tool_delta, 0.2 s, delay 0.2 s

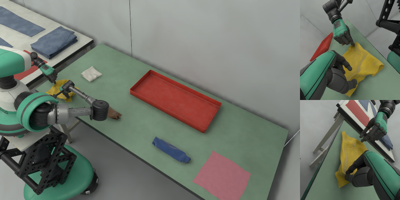R -564 1239 1093, 7 99 10, -72 -2 69, 0, tips 14 40 125, 17 53 126, 6 45 63, -10 43 56, -22 42 51. L -699 1223 1222, 23 96 -14, -80 27 54, 14, tips 15 -27 124, 15 -68 125, 7 -44 74, -10 -40 66, -21 -39 60. Base. Camera 1274, 2 76 65, 100 -3 0

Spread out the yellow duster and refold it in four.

R500500500t506540477i508461475m500500500r500500500l500500500 L487486473486496495500t500500500i500500500m500500500r500500500l500500500 B500500500
